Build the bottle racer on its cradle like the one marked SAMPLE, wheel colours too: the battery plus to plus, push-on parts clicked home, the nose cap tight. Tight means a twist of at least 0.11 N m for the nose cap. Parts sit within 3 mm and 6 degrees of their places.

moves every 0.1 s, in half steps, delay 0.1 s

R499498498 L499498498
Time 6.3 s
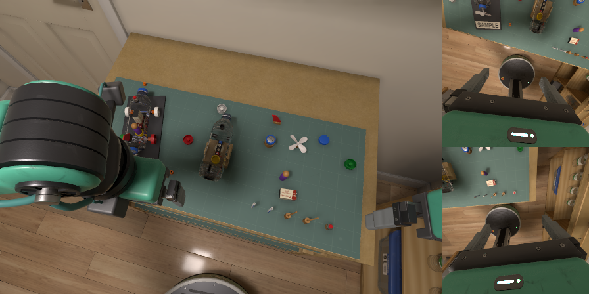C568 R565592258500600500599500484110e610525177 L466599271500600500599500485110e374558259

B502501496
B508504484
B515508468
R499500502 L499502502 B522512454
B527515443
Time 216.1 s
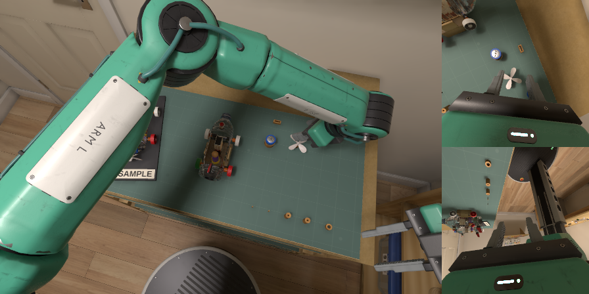C568 R567625248431571485521500402046e625601169 L553653324470589534576500566048e481562313

R524478462500492500500e501494487 L596530495541526528500e619604386
R509488481e503494489 L576524495533520522500e583602399
L549516496523514514500e553576422
L521508500512508507500e525544455
hold
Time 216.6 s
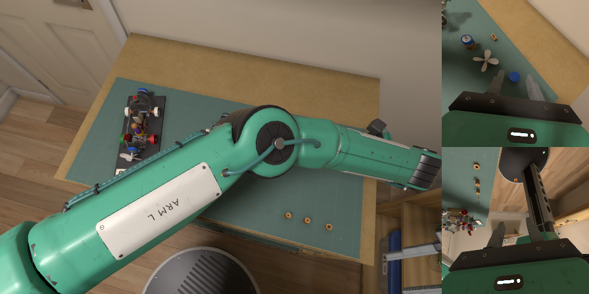C568 R573621241432571482526500403046e626598161 L574660322462568563586500551048e508583287

R496498501
hold
hold
hold
L494500500
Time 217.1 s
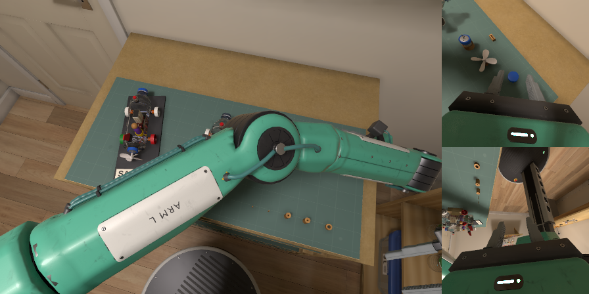C568 R572621241432571482526500403046e626598161 L575660323462567564586500551048e509585286

R494498502 L492500500
L492498500
hold
hold
hold
L494506502
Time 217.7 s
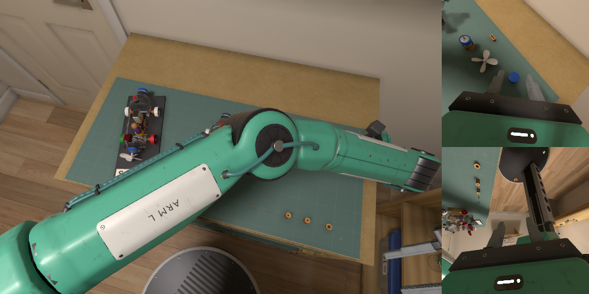C568 R572621242432571482526500403046e626598162 L574660323462567564586500551048e509584287

L492516507e496530499
L491528511e493544498
L490538515500502500500
L489534513
L490522509
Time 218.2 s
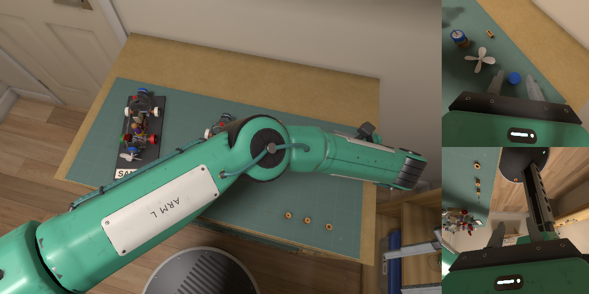C568 R572621242432571482526500403046e626598162 L572667326463567564586500550048e507591287

L493514504e498526492
L495506504e496524495
L494502502
hold
hold
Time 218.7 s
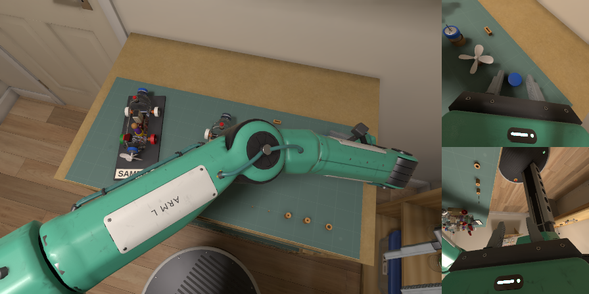C568 R572621242432571482526500403046e626598162 L572671327463567564587500550048e506595287

L498496499500500500460
L496498499499500498460
L496498499499500498460
L496498499500500500490
L498498499500500500490
L498498499500500500490
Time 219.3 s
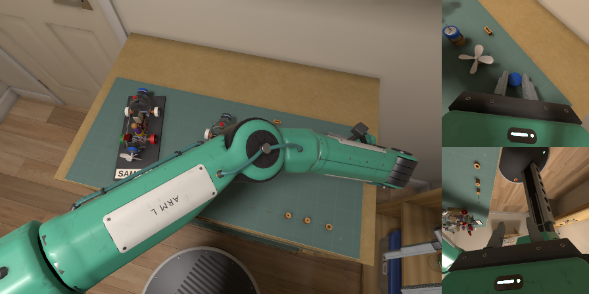C568 R572621242432571482526500403046e626598162 L572671327463568564587500550029e506595287

hold
hold
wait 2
L496488499
L492478500498500499500
L480460504490502495500
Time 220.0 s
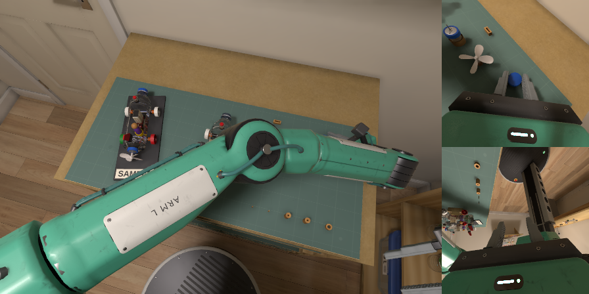C568 R572621242432571482526500403046e626598162 L572670327463567564587500550029e506594287

R494500502 L463448509483504490500
R487504514 L440446517469508486500
R480510533 L425456520458510485500
R471520558 L415470523450512485500
R463528575 L411482522446512486500
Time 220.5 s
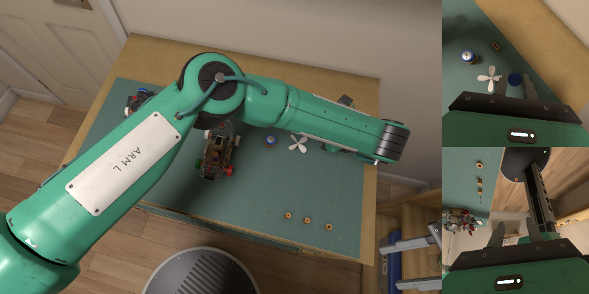C568 R570622245432571482526500403046e626599165 L561658330474583550590501544029e487580310

R460530584 L409486522445514489500
R460530584500500500500 L411488522443516491500
R460532584 L411488522443516498500
R458532585 L409488522442516502500
R458530585e463506588 L411488522443518506500
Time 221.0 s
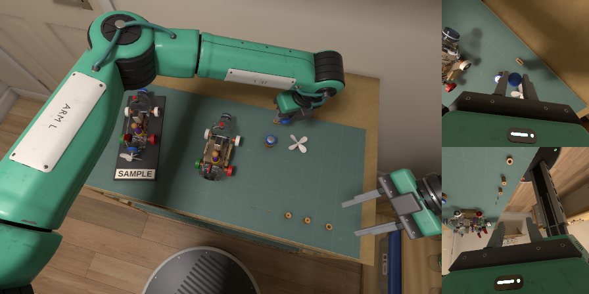C568 R560631268432570481527500404046e619606188 L537654337486599505595512528029e454579327

R460532584e458506585 L411488524445520510500
R460532586 L411488522446520514500
R460532584 L414492521446520516500
R460530584 L418512519449522519500
R460530584 L426528517456522519500e546530485
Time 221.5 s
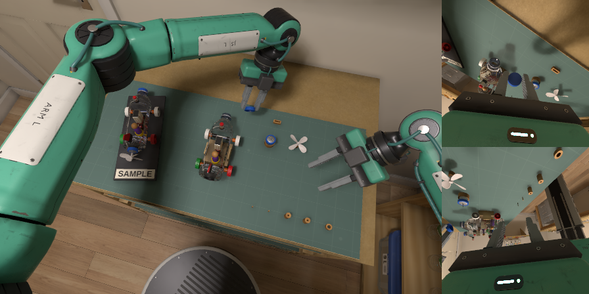C568 R549640292432570481527499404046e607608211 L513652343474587458596529499029e443585328

R462532584 L445538510467518516500e556522484
R462532584 L464532506481512512500e551516483
R461530582 L482518501492506507500e536510488
R462528578 L493506498e519510493
R470522561 Le511508495
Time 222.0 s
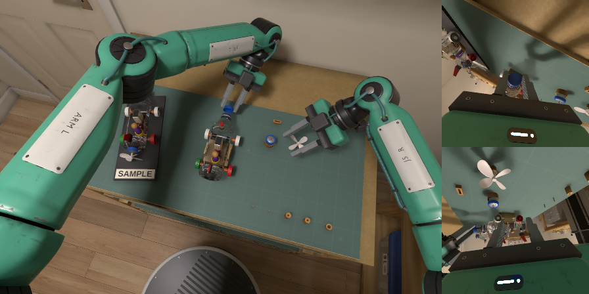C568 R539649315431570481527499404046e587607233 L500660347458569441590537478029e452590326

R481514541
R493506519 L501496496
hold
hold
R501498496
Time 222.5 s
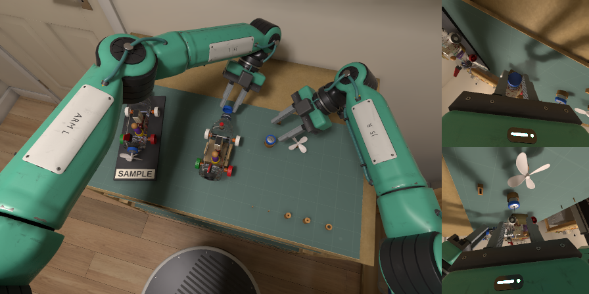C568 R534653326432570481526500404046e574605243 L500660347457569441590537478029e452590326

hold
hold
L501498496
R502496493
hold
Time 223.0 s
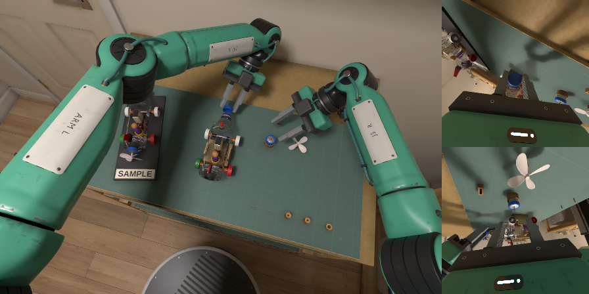C568 R534653326432571481526500404046e574605243 L500660347457569441590537478029e452590326

L501496496
hold
hold
R496506495
R492516494
R487530491
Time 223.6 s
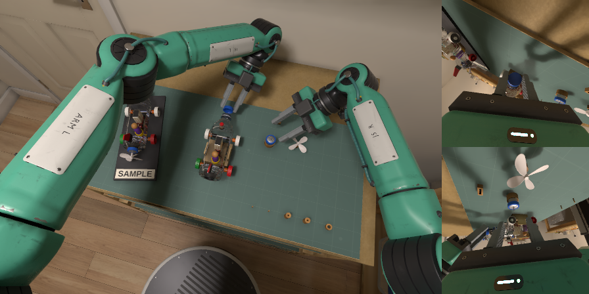C568 R534654325432571481526500404046e575605242 L500660347457569441590537478029e453590326

R485536490
R485534492
R488526495
R492516494
R496508493
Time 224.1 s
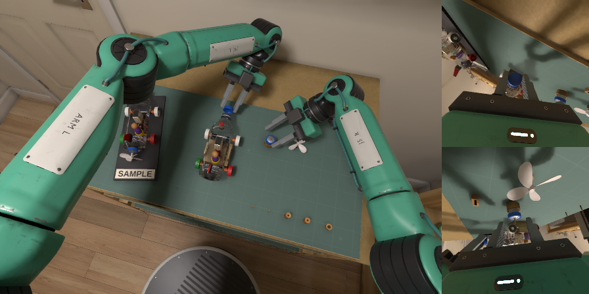C568 R531662324432571481526500404046e572610242 L500660347457569442590537478029e453590326

hold
hold
R501496498500502500460
R501496496500500500460
R501498496500500500460
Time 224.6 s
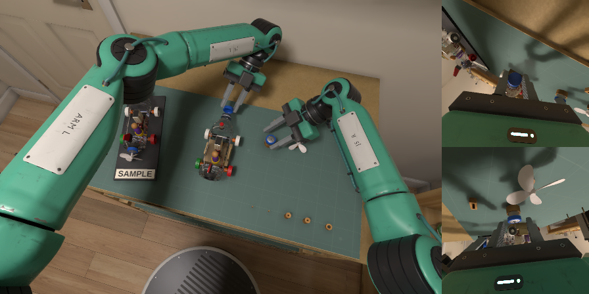C568 R530664324432571481526500403046e572610242 L500660347457569442590537478029e453590326

hold
hold
hold
R499488496
R501476496
R500462494502498499500
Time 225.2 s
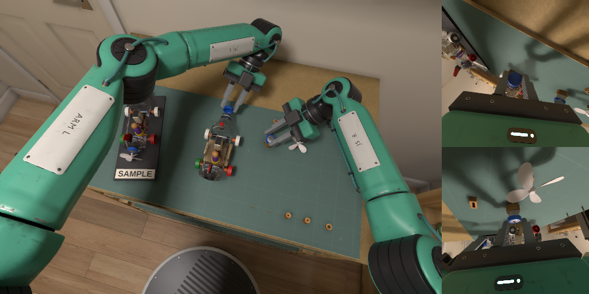C568 R530663324432571481526499403027e572610242 L500660347457569441590537478029e453590326

R501454489503496497500
R500454477504490486500
R502462462509482474500
R494468452515474465500
R487472448517472460500
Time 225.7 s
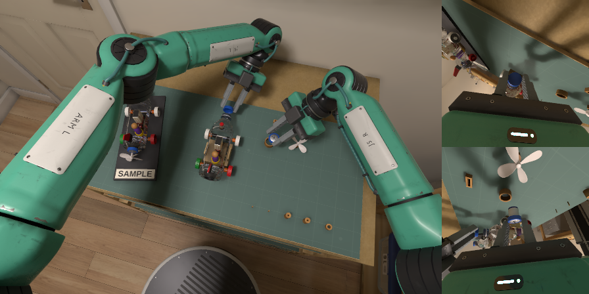C568 R530653320441578480533501406027e580605239 L500660347457569441590537478029e453590326

R479472448519470459500
R471472450522468460500
R463474452524468462500
R459474452527470463500
R453474453530470466500
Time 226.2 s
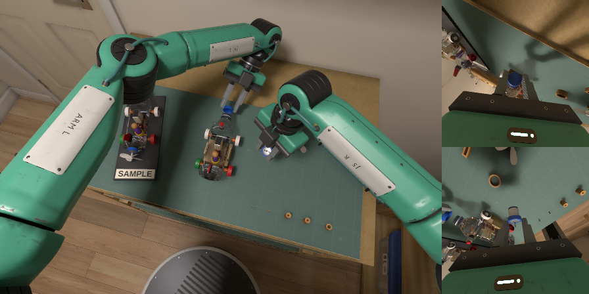C568 R523646307481597487559501419027e587594238 L500660347457569441590537478029e453590326

R450474456532470468500
R446474457533470470500
R442472456535470471500
R438474458536470473500
R436474458536470475500
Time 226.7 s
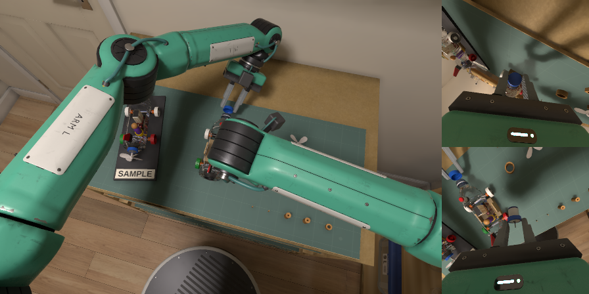C568 R507638295513597521581501442027e584581242 L500660347457569441590537478029e453590326

R436478460539470476500
R437488462538470481500
R445518468533474486500
R455552473528480490500
R465580479523484491500
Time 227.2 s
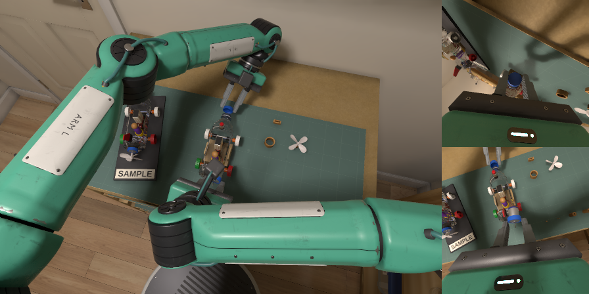C568 R492637286520582554593500464027e571574250 L500660347457569442590537478029e453590326

R472592481519488494500e460554514
R479578485513490496500e469554507
R486552487510492497500
R493526492
hold
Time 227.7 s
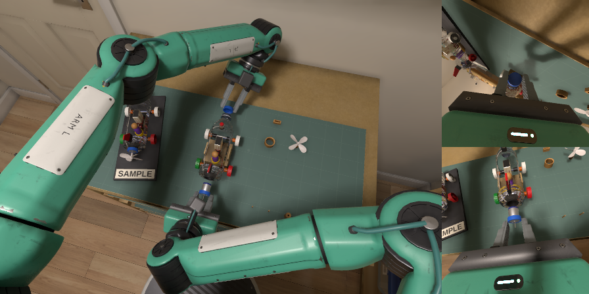C568 R484658282518570569597500475027e560585253 L500660347457569442590537478029e453590325

hold
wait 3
R502498499
hold
hold
hold
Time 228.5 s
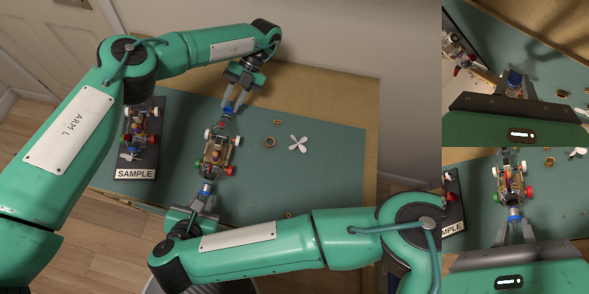C568 R485658283518570569597500475027e560586253 L500660347457569442590537478029e453590326

R501498502 L500498492
R502498506 L499498488e504492499
R503500510 L497496484502502499500e499486502
R505500509 L496494480e493490504
R504498507 L497496482e494498502
R502496506 L497498488
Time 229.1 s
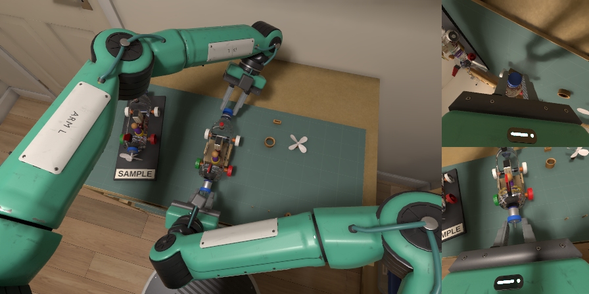C568 R485659285518570569597500475027e561585253 L500660344457570443590537477029e451587327

R502498506 L499498490
R504498505 L500498492
R503498503
hold
hold
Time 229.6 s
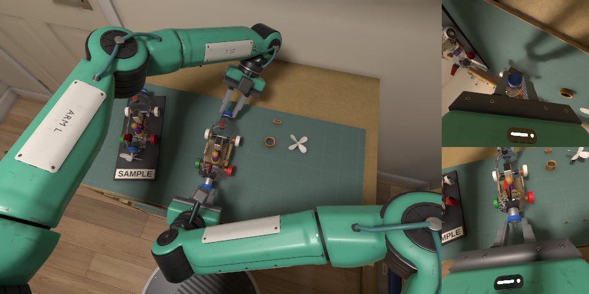C568 R486659287518570569597500475027e561585253 L500660342457570442590537477029e449587327

hold
hold
hold
R500498500
hold
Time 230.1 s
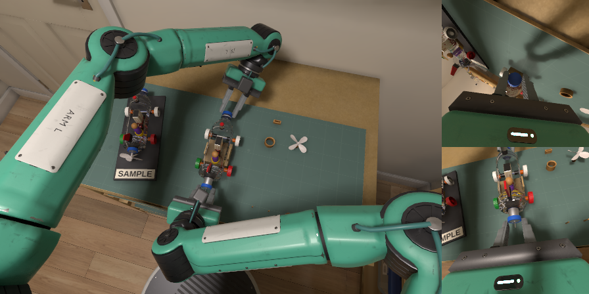C568 R486659287518570569597500475027e561585253 L500660342457569442590537477029e449587327

R502498501
R503498503
R504498505
R502498508
R502498508
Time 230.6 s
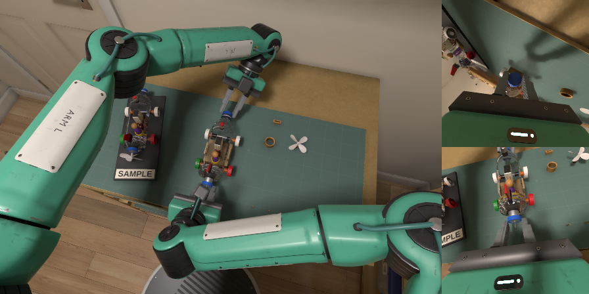C568 R486659289518570569597500475027e561584253 L500660342457569442590537477029e449587327

R504498505
R504498505
hold
R500498500
hold
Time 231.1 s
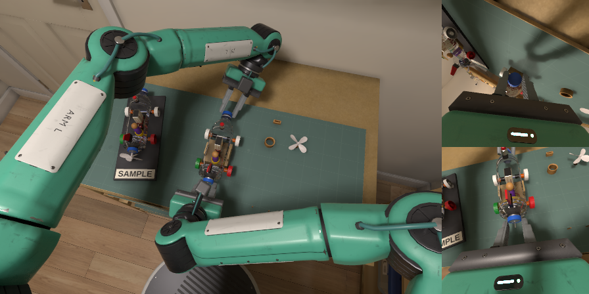C568 R487659291518570569597500475027e562584253 L500660342457569442590537477029e449587327

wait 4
R503498503502502499500 L498498492500500500500
R505498509 L497500488498500501500
R508496512504502499500 L497502484
R509496518 L496502480496500501500
R513498523506502498500 L497504476
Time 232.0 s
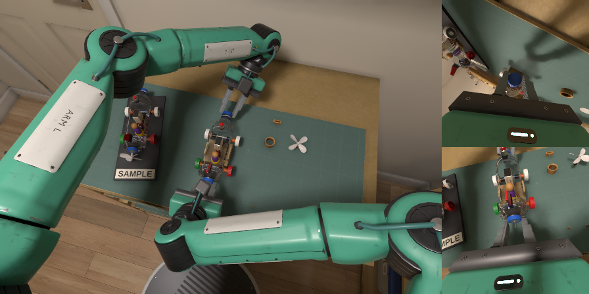C568 R487659291518571568597500474027e562584253 L499660342457570442590536477029e449587327

R514498527 L497504474494500502500
R513498523506502498500 L496504472
hold
L496504478
hold
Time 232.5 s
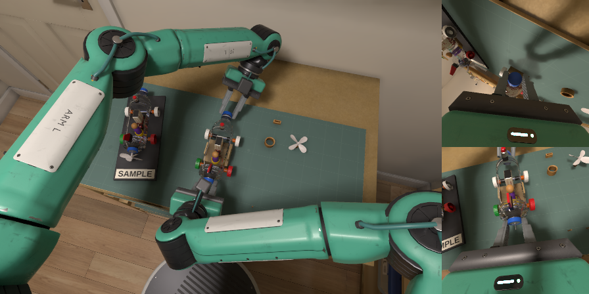C568 R487658292518570569597500474027e562583253 L499660341457569442590536477029e449587327

hold
R509498516 L497502482496500501500
R505498509504502499500 L498500486498500501500
R503498503502500499500 L497498490
R500498500500498500515 L498498494500500500500
R499498498
hold
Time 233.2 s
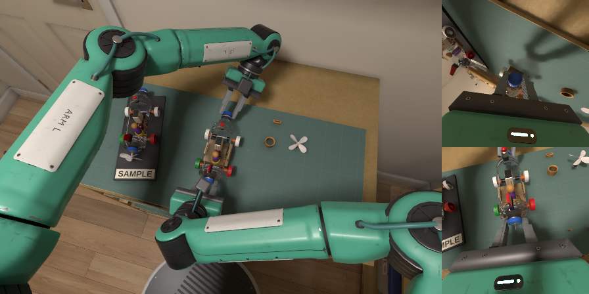C568 R487658292518570569597500475031e562583253 L499660342457570442590536477029e448587327

hold
hold
R500498494
R499498490
R499498488
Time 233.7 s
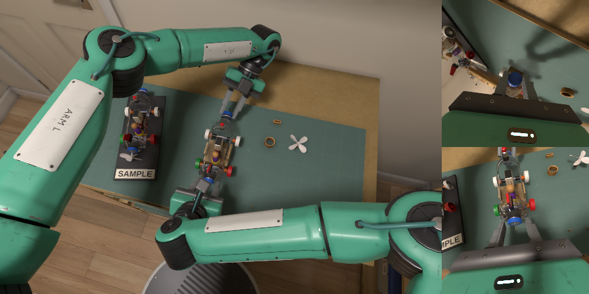C568 R487658292518570569597500475042e562583253 L499660341457570442590536477029e448587327

R498496486
R497496484
R496498485
R497498488
R500498492
